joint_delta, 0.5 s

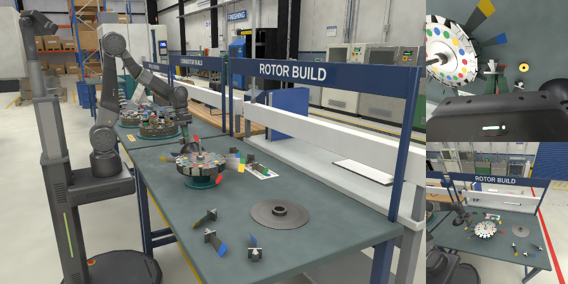R joints 1 20 107 -17 52 -1, 436 -123 157, 4 -24 -97, -17 96 -24, 5. Torso joints 472. Base. Camera -52 -1519 593, 39 87 -29, 91 -42 -3

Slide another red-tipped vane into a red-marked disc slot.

R623592358560448026495 B500500500
